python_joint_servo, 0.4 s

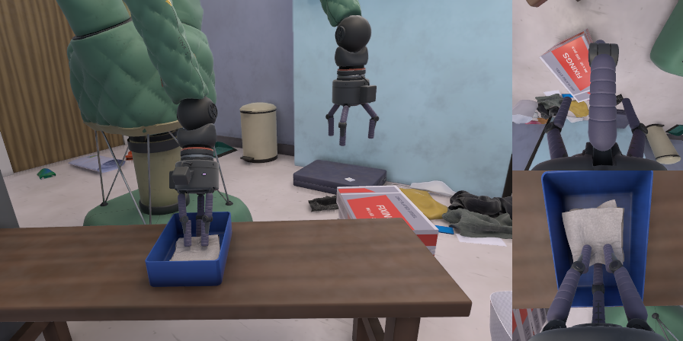R joints 18 64 35 77 -126 42 -51, 483 -278 359, 25 -37 -90, -46 -86 22, 23. L joints 2 69 11 68 -36 36 -23, 610 130 472, 0 0 -100, -78 -63 0, 102. Torso joints 19. Camera 897 -624 674, -58 75 -33, 80 60 -5
right.servo_j([0.314, 1.116, 0.606, 1.347, -2.191, 0.730, -0.887])
right.gripper.move(0.023)
left.servo_j([0.042, 1.212, 0.192, 1.190, -0.626, 0.629, -0.403])
left.gripper.move(0.102)
torso.move(0.019)

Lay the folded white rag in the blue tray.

right.servo_j([0.347, 1.098, 0.495, 1.414, -1.973, 0.497, -1.124])
